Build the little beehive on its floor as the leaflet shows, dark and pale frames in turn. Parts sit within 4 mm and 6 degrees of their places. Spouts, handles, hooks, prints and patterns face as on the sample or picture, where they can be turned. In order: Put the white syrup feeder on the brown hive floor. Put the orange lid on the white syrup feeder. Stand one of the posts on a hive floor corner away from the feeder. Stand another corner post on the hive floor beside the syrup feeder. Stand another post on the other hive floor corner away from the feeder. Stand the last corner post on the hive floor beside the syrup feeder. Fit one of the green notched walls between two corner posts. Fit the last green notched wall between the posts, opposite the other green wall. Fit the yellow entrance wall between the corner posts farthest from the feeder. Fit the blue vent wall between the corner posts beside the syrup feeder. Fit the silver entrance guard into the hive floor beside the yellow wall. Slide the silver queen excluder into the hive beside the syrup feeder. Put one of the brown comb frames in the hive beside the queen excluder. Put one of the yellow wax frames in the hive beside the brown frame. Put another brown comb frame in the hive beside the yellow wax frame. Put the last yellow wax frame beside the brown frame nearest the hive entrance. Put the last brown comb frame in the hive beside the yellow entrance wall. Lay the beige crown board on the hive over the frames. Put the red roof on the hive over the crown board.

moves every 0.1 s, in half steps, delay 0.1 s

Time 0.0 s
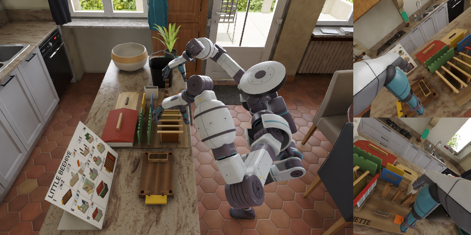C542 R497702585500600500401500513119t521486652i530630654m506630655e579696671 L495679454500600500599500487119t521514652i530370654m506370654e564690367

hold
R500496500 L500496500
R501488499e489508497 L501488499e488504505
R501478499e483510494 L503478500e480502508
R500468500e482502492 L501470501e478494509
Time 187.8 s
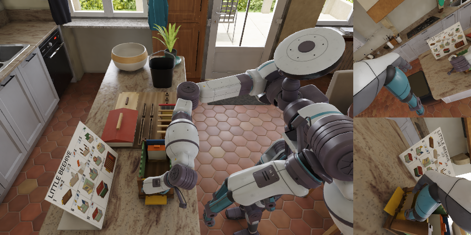C542 R476730393499590544400500498038t522518653i521597655m509555579e514665483 L536620314500600500599500513119t521514652i530370654m506370654e633650294

R498500504499500501500
R498502507
R498504507499500501500
R500506503
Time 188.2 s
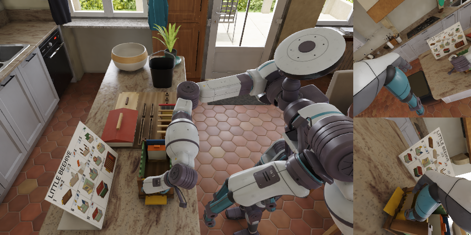C542 R476730393499590543400500498038t522518653i521597655m509555579e513665485 L536620314500600500599500513119t521514652i530370654m506370654e633650294

R500506500t499511499
R500508500
R500510500
R500510500
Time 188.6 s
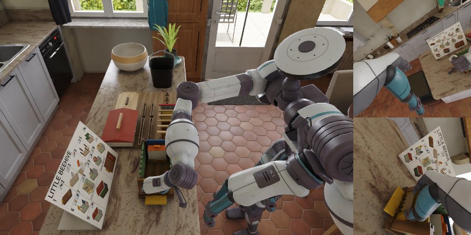C542 R476731393499590543400500498038t522518653i521597655m509555579e513666485 L536620314500600500599500513119t521514652i530370654m506370654e633650294

hold
hold
hold
R501504501497500500500
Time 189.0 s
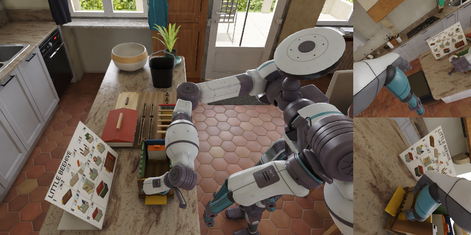C542 R476732393499590543400500498038t522518653i521597655m509555579e514667485 L536620314500600500599500513119t521514652i530370654m506370654e633650294

R501508501496500501500
R501514501
R501516501
R500516500
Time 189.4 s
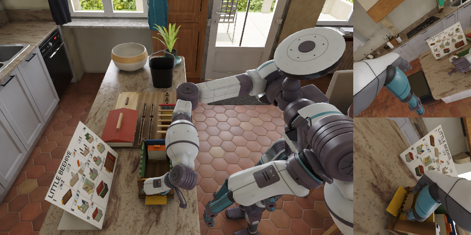C542 R476734393498591541400499498038t521518653i521597655m509555579e513668486 L536620314500600500599500513119t521514652i530370654m506370654e633650294

R500512500
hold
hold
hold
Rt500505500i501494500
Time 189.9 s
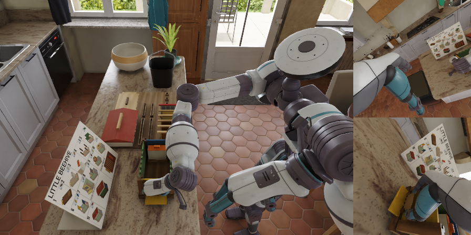C542 R476736393498591541400499498038t521518653i521597655m509555579e513669485 L536620314500600500599500513119t521514652i530370654m506370654e633650294

R500498500t499500500i500499500
Rt500499500i500501500
hold
Rt500499500i500501500
R500498500t500499500i500501500
R499496499t500495500i500505500m500500501
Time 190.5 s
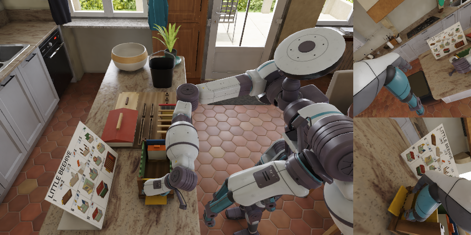C542 R476736393498591541400499498041t522516653i521599655m509555579e513669485 L536620314500600500599500513119t521514652i530370654m506370654e633650294

R500494497t500494500i500505500m500499506
R500484492t500496500m500500507
R501472486m500500507
R501452477m500500507e505470479
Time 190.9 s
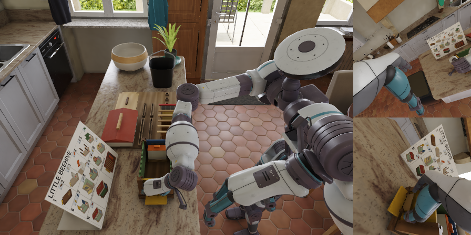C542 R476735393498591541400499498047t521512653i521604655m509555584e514669485 L536620314500600500599500513119t521514652i530370654m506370654e633650294

R501438472m500499506e507462475
R501430469m500500504e507460472
R501438472m500500502e508468473
R499454479e508476479
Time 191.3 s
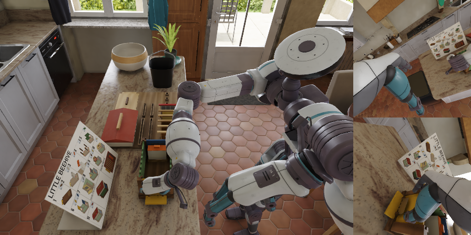C542 R477722387498591541400499498048t521511653i521605655m509554592e515661479 L536620314500600500599500513119t521514652i530370654m506370654e633650294

R499468487m500500501
R502490496
R501498499
hold
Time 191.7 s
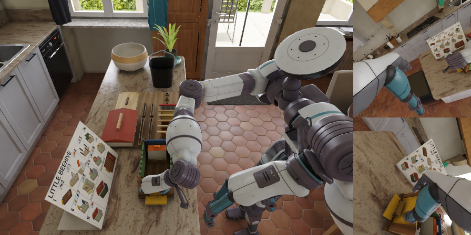C542 R477716384498591541400499498048t522511653i521605655m509554593e516658477 L536620314500600500599500513119t521514652i530370654m506370654e633649294

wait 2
Rt500497500i500504500
Rt500490501i500512501
Rt500482500i500517500
Rt500480498i500519497
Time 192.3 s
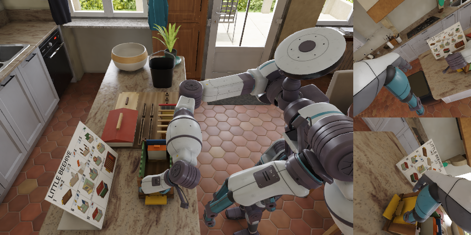C542 R477716384498591541400499498055t521507654i521610655m509554593e516658477 L536620314500600500599500513119t521514652i530370654m506370654e633649294

Rt500486497
Rt500492498
hold
Rt500499500
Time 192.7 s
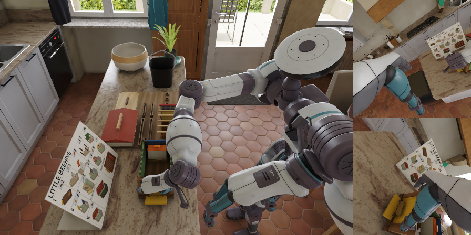C542 R476716384498591541400499498084t521487652i521629652m509554593e516658477 L536620314500600500599500513119t521514652i530370654m506370654e633649294

hold
R499496499t500509502i500490503
R500486497t500512501i500486502
R501474501t500514501i500485501
R504462513t500512500i500488500
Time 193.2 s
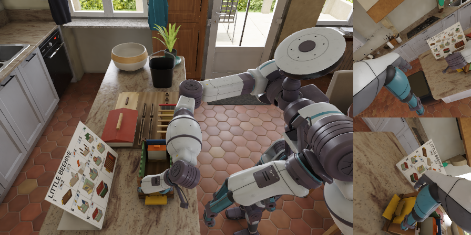C542 R476715384498591541400499498073t521494653i521620655m509554593e516658477 L536620314500600500599500513119t521514652i530370654m506370654e633649294

R504460537499496499500t500511500i500490500
R507464567497490500500t500510500i500490496e477462584
R508476594494484500500t500509496i501490490e474446619
R510486611493476498500t501510489i502490485e477456646
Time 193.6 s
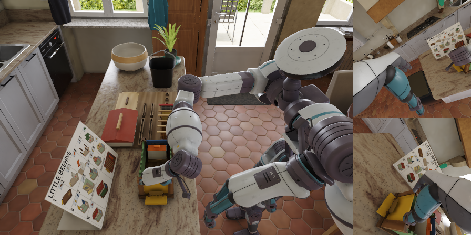C542 R478707393496592540400498493048t522510653i521602652m509554593e512650492 L536620314500600500599500513119t521514652i530370654m506370654e633650294

R511492618492470497500t502510484i503491485e482480663
R514502621490466495500i503491491e490500672
R512506619492466494500t501506490i502491496e501510676
R509502619492466494500t500508495i501490499e516524676
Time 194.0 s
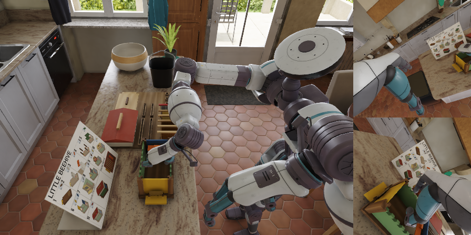C542 R480706416489594532404498472030t524521637i525589635m509554593e510648526 L536620314500600500599500513119t521514652i530370654m506370654e633650294

R509504619492464494500t500510497i500495500e528536675
R511506621490464493500t500509499i500495500e541534674
R511506621490466493500t500506500e553526669
R509504619490466493500t500504500i500499500e567520664
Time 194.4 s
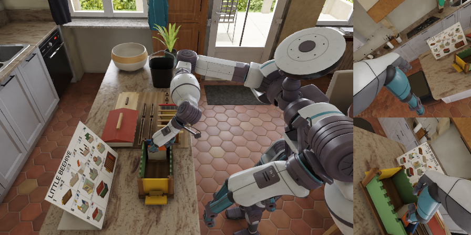C542 R481707437485596525413499451017t524531633i526582635m509554593e514653552 L536620314500600500599500513119t521514652i530370654m506370654e633650294

R509506619493466493500t500498499i500498499m500500499e577520655
R507504619493464493500t500497500i500499500m500500501e589516649
R509508619492464491500t500501500m500500501e596516637
R507506619492464491500t501504501
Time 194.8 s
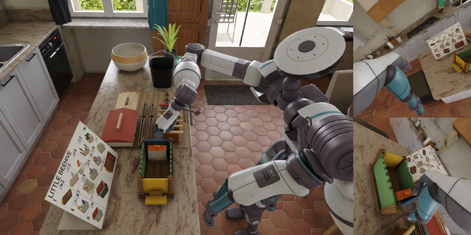C542 R483708460484597516427499431014t524532633i526579635m509554593e529656584 L536620314500600500599500513119t521514652i530370654m506370654e633650294

R507502619493466490500
R507506619493466490500t500501499i500498499m500500499
R505504618493466490500t500499499i500500501
R505506618495464488500t500499500i500499500e591504572
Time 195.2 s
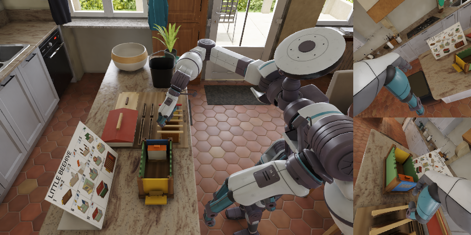C542 R485709484486599508446499416010t524536633i526579635m509554593e549660607 L536620314500600500599500513119t521514652i530370654m506370654e633650294

R505504618496464490500t500502499i500498499m500500499
R505506618498464489500t500500501i500501500m500500501
R505506618498466489500t500502500i500501500m500500501
R505510618498466489500
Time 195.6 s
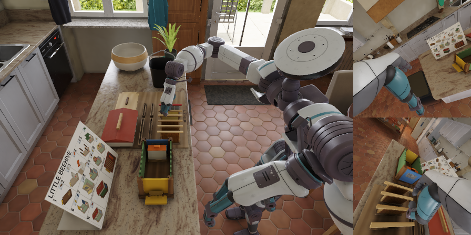C542 R486710508491600502469499405009t524536633i526578635m509554592e566661620 L536620314500600500599500513119t521514652i530370654m506370654e633650294

R504514616498468489500t500501500e542502521
R505520612500472489500e535500517
R504526602500478492500e533502515
R505538582
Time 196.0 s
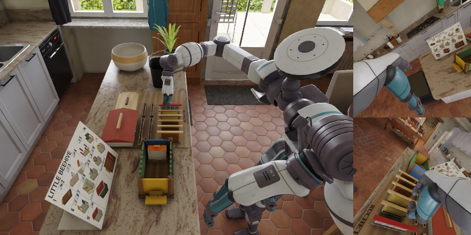C542 R488712531497600499491499400009t524537633i526579635m509554593e576662626 L536620314500600500599500513119t521514652i530370654m506370654e633650294

R503540557503496497500
R502536528503498497500
R500526511
R499514501
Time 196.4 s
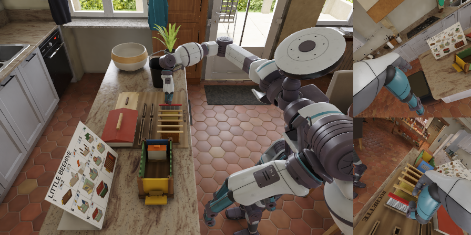C542 R489719544500600499496499400009t524537633i526579635m509554593e581663628 L536620314500600500599500513119t521514652i530370654m506370654e633649294

hold
hold
hold
R503510500
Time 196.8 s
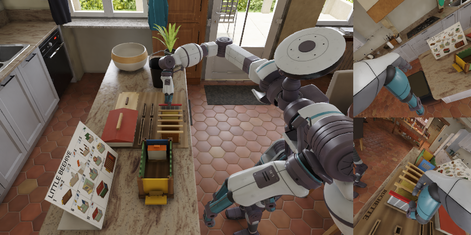C542 R489721544500600500497500400009t524537633i526579635m509554593e581664627 L536620314500600500599500513119t521514652i530370654m506370654e633649294

R503520500t500501500i500499500
R503526500t500504500i500495500
R500524500
R500516500t500504500i501495500
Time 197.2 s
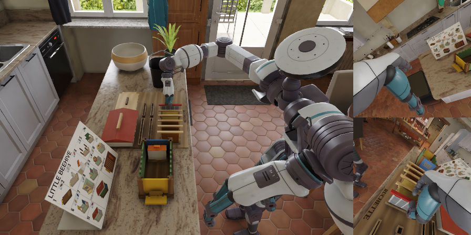C542 R489724544500600500497500400007t524538633i526577635m509554593e581664628 L536620314500600500599500513119t521514652i530370654m506370654e633649294

R500508500t500503500i501495500
Rt500503500i501495500
Rt500503500i500495500
Rt500504500i500495500
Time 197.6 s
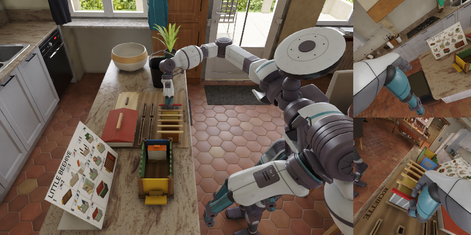C542 R489727544500600500497500400000t524543633i527571635m509554593e581665628 L536620314500600500599500513119t521514652i530370654m506370654e633649294

Rt500500499i500499499
R500500500t501503498i501498498m500500498
R500492500t501505497i501496497m500499496
R500478500
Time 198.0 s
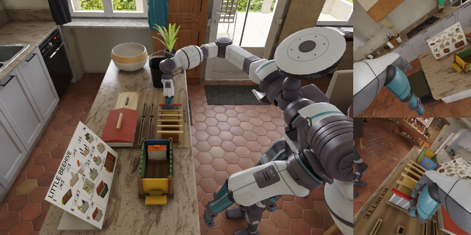C542 R489727544500600500497500400000t524543633i527570635m509554593e581665628 L536620314500600500599500513119t521514652i530370654m506370654e633649294

R500462500501500501500t501506497i501494497m500500496
R499448499m500500496
R499432493m500500496
R498422489m500500496e487482495
